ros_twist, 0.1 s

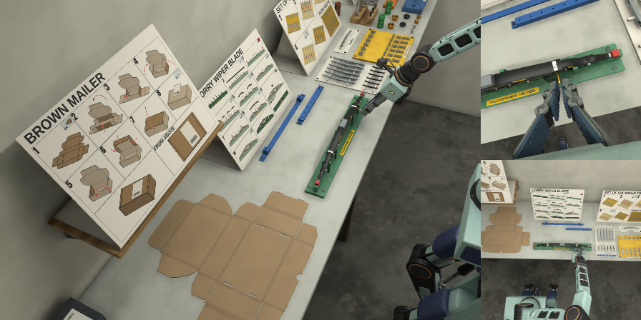R 451 -332 920, 50 -1 -87, -3 -100 0, 7. Base. Camera 257 858 1926, 35 -58 -73, -89 -45 -7

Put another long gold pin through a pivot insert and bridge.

twist: {linear: {x: 0.051, y: -0.008, z: -0.001}, angular: {x: 0.00, y: 0.00, z: 0.00}}
gripper: {position: 0.000}
cmd_vel: {linear: {x: 0.000, y: 0.000}, angular: {z: 0.00}}
